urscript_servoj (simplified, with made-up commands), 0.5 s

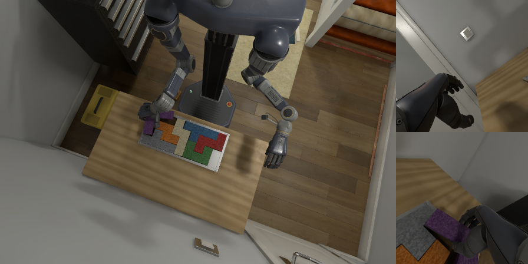R joints 91 -14 -99 108 -50 -95 73, 399 -232 883, 9 2 -100, 23 -97 0, 42, tips 16 17 125, 22 74 126, 5 74 125, -12 74 121, -27 68 109. L joints -16 -14 69 111 72 -57 -60, 406 414 970, 60 2 -80, -80 0 -60, 68, tips 15 -6 124, 21 -88 126, 4 -88 125, -13 -89 121, -28 -91 108. Torso joints 639. Base. Camera 584 113 1956, -19 -6 -98, -34 94 1
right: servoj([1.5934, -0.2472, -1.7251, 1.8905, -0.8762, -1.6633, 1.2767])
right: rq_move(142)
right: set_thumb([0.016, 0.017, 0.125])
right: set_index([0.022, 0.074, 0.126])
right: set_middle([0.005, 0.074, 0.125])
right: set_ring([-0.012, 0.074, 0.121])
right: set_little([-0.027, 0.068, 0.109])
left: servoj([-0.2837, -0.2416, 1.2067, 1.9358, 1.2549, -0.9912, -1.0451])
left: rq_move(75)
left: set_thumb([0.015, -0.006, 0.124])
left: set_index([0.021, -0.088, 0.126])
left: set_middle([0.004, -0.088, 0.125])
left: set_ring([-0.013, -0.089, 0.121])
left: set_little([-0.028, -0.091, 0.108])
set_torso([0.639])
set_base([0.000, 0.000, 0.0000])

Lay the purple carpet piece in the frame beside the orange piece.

right: servoj([1.6581, -0.4117, -1.7055, 1.7894, -1.0584, -1.6454, 1.4091])
right: rq_move(181)
right: set_thumb([0.017, 0.058, 0.111])
right: set_index([0.021, 0.049, 0.119])
right: set_middle([0.004, 0.061, 0.121])
right: set_ring([-0.012, 0.070, 0.120])
right: set_little([-0.027, 0.067, 0.109])
left: servoj([-0.2850, -0.2400, 1.2092, 1.9366, 1.2542, -0.9937, -1.0440])
left: rq_move(74)
left: set_thumb([0.015, -0.005, 0.124])
left: set_middle([0.004, -0.089, 0.125])
